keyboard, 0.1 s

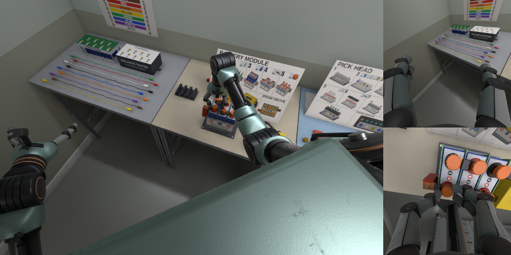R 110 635 503, 0 100 0, 99 -1 -14, 20, tips 0 -19 146, 12 17 146, -12 18 146. L -445 452 262, -40 37 84, 91 25 32, 126, tips 0 75 145, 12 -74 147, -12 -74 147. Base. Camera 800, 0 86 51, 100 0 0

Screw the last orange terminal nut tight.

R> a1 s1 q12 z4 thumb 0 -1 0
